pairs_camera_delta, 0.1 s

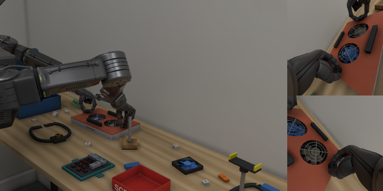R -83 122 1499, -3 95 30, 57 -24 79, 19, tips 13 23 104, 20 55 105, 5 55 106, -8 33 50, -18 33 45. L -261 69 1646, -5 95 30, -95 5 -31, 18, tips 11 -25 104, 20 -55 105, 5 -56 105, -8 -34 50, -18 -33 45. Base. Camera 629, 3 -95 -31

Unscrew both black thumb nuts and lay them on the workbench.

R: position x=+0 y=+1 z=-1 rotation rx=+1.1 ry=-22.9 rz=-7.3 grip=-15 thumb thumb_x=-1 thumb_y=+14 thumb_z=-4 index index_x=-1 index_y=-7 index_z=-2 middle middle_x=+0 middle_y=-8 middle_z=-2 ring ring_x=+0 ring_y=+1 ring_z=-2 little little_x=+0 little_y=+1 little_z=-1 | L: position x=+1 y=+0 z=+0 rotation rx=+1.6 ry=-29.2 rz=-10.4 grip=-15 thumb thumb_x=+4 thumb_y=-13 thumb_z=-4 index index_x=-2 index_y=+8 index_z=-2 middle middle_x=+0 middle_y=+9 middle_z=-3 ring ring_x=+0 ring_y=+0 ring_z=-1 little little_x=+0 little_y=-1 little_z=-1 | base forward=+0 left=+0 turn_left=+0.0
